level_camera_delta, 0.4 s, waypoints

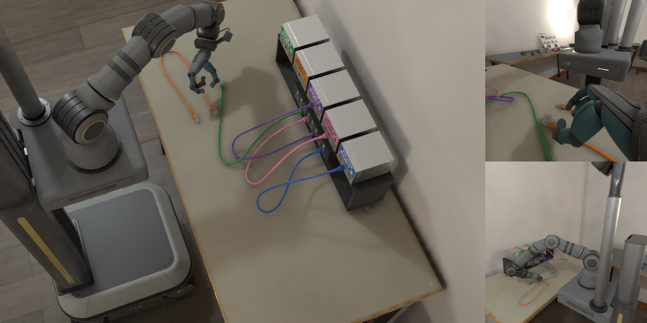R -67 1497 979, 40 70 -59, -82 -1 -57, 11, tips 14 23 91, 15 56 92, 5 36 62. Base. Camera 2351, 2 89 45, 100 -2 0

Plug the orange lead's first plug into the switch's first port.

R497512500500506499500t500500500i500500500m500500500 B500500500
